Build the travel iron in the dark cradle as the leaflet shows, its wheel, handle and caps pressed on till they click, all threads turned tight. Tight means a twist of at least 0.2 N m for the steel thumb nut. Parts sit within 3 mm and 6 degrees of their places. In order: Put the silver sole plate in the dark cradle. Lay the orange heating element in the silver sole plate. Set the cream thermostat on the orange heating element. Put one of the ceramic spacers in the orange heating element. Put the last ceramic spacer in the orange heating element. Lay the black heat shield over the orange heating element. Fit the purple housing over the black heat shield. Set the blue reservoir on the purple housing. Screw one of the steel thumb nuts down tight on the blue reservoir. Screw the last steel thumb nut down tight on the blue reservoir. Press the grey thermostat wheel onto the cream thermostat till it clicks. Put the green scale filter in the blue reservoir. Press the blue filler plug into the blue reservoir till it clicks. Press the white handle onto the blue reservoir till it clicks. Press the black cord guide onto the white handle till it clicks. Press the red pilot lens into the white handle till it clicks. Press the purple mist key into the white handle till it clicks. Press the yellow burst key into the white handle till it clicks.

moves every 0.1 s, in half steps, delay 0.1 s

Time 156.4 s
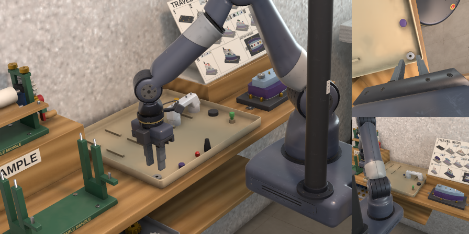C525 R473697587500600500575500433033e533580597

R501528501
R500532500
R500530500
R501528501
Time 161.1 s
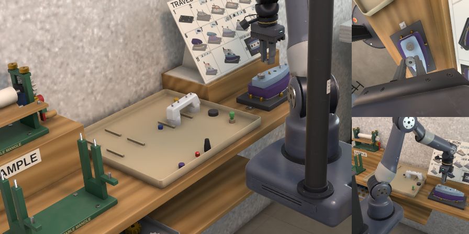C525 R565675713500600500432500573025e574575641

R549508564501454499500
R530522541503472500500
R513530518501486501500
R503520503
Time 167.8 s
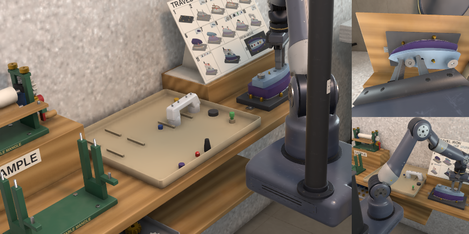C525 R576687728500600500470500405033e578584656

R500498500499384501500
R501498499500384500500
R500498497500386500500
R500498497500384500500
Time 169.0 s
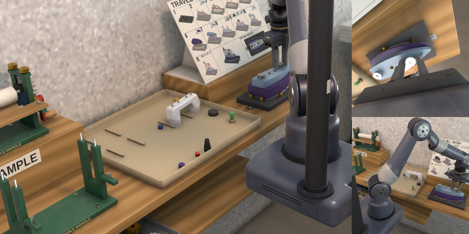C525 R576686728500600500574500568033e578584656

R501498499500386500500
R501498499500386500500
R500498500500382500500
R500498500500382500500
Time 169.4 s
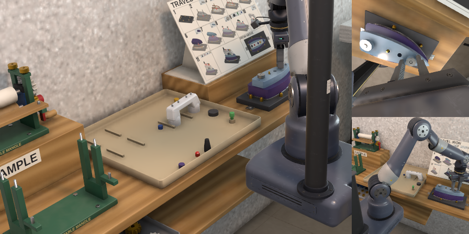C525 R576686728500600500497500600033e578584656

R499498499500386500500
R500498497500382500500
R501498499500410500500
R501500499500456500500
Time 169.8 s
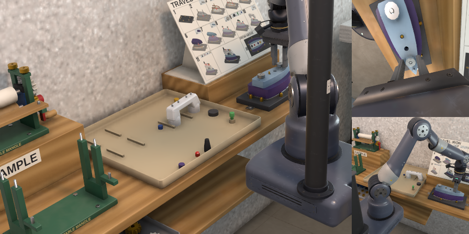C525 R575686728500600500421500561033e578583656

hold
hold
hold
R500498500500500500484
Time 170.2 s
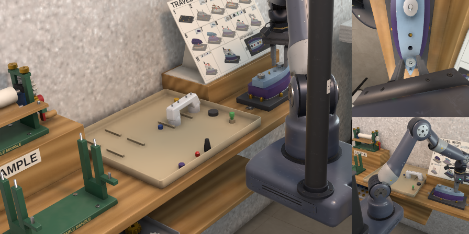C525 R576686728500600500411500545033e578583656

hold
hold
hold
R501500499500526500500
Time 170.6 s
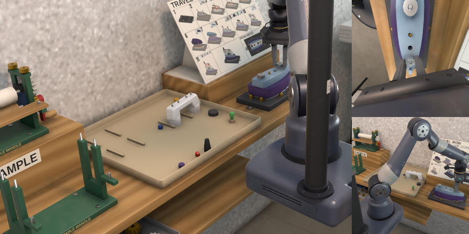C525 R576686728500600500410500545025e578584656

R501500499500572500500
R501500499500606500490
R501500499500614500500
R501500499500616500500
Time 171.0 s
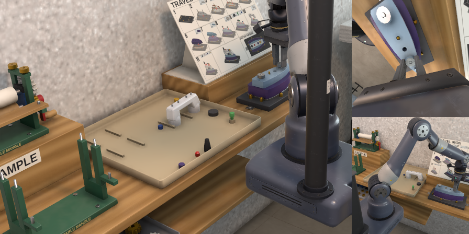C525 R575686728500600500449500586025e578584656

R500500497500616500500
R501500496500616500500
R501500496500616500500
R501500496500616500500
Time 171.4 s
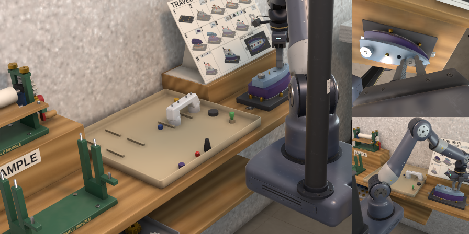C525 R575686728500600500533500595025e578584656

R501500496500616500500
R501500496500618500500
R500500494500616500500
R500500494499618499500
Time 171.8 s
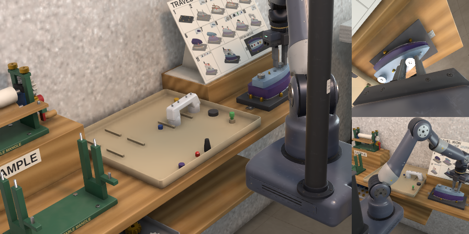C525 R576686729499600500594501535025e578584656

R500500494499614499500
R500500494500614500500
R500500494500616500500
R499500496500616500500
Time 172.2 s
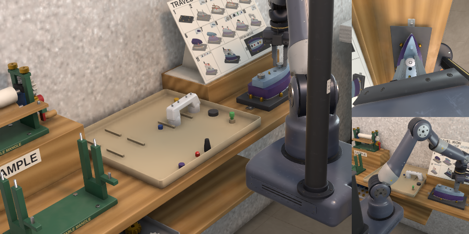C525 R576686729500600500587501451025e578584656

R499500496500616500500
R499500496500618500500
R499500496500616500500
R499500496500616500500
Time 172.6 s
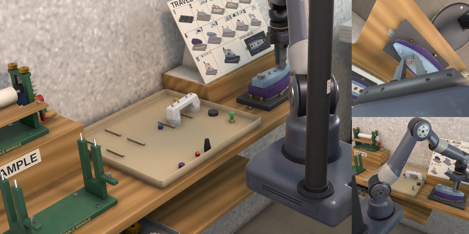C525 R576686728500600500519500402025e578584656

R497500497500618500500
R497500497500616500500
R497500497501614501500
R497500497501590501500
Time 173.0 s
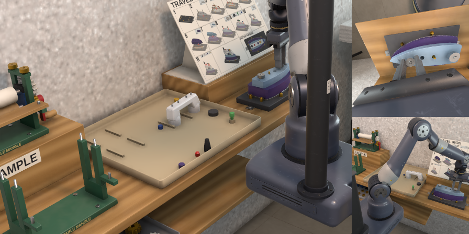C525 R576686728500600500437500423025e578584656

R499500499500544500500
hold
hold
R499500499500500500510
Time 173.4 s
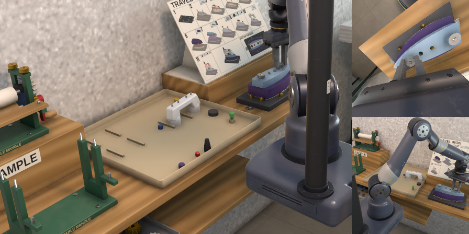C525 R576686728500600500416500445025e578584656

R499500499500500500509
hold
hold
R501498499500492500500
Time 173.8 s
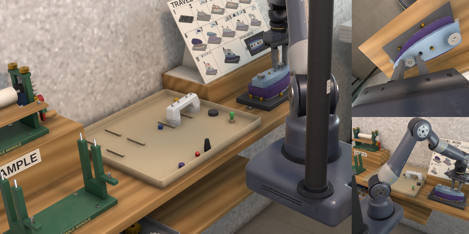C525 R575687728500600500416500445034e578584656

R501498499500450500500
R501498499500408500500
R499498499500388500500
R499498499500384500500
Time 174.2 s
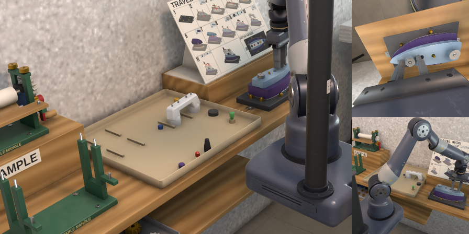C525 R576686728500600500449500414034e578584656

R500500500500384500500
R501500499500386500500
R501498499499384501500
R500498497499384501500
